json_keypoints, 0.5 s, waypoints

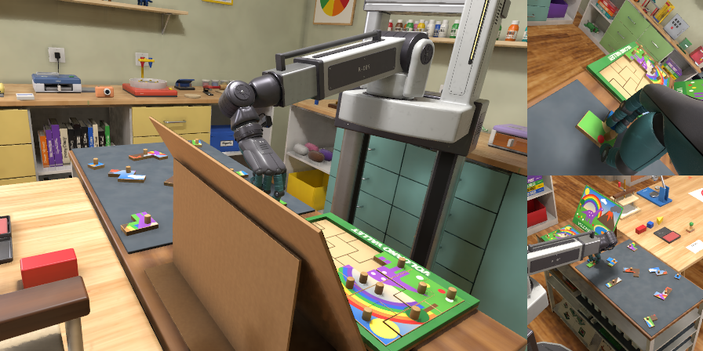R 578 -41 31, -1 0 -100, 17 99 0, 24, tips 15 28 122, 24 67 123, 6 67 123, -8 31 78, -18 32 70. Base. Camera 1194 398 360, -76 -56 -34, -62 78 9
{"arm": {"points": [579.3, -41.4, 150.8, 574.6, -62.5, 30.7, 581.9, -19.4, 30.8], "thumb": [15.0, 28.3, 122.0], "index": [23.7, 66.9, 123.1], "middle": [6.1, 67.1, 122.6], "ring": [-8.3, 31.4, 78.2], "little": [-18.2, 32.3, 70.4]}, "base": [0.0, 0.0, 0.000]}

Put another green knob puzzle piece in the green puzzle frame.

{"arm": {"points": [579.3, -41.4, 150.8, 575.8, -55.5, 30.8, 580.7, -26.4, 30.8], "thumb": [15.1, 35.9, 122.0], "index": [23.7, 59.0, 122.0], "middle": [6.1, 59.9, 122.6], "ring": [-8.3, 31.4, 77.5], "little": [-17.9, 32.8, 70.9]}, "base": [0.2, -0.1, 0.000]}
